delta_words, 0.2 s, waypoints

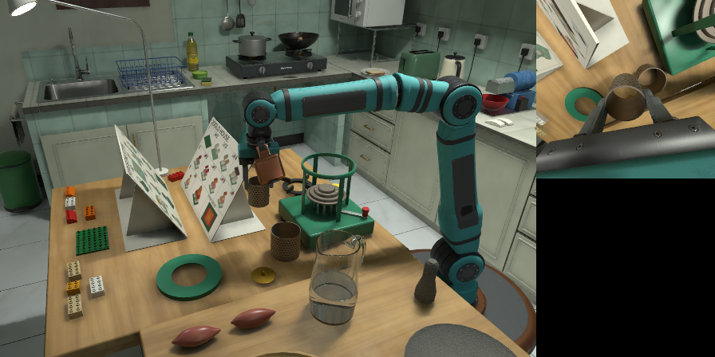R -23 581 1066, 0 100 0, 99 0 14, 61. Base. Camera 811, 0 47 88, 100 -1 0

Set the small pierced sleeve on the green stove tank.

R right 61 up 53 away 29 cw 16 close 6 B500500500
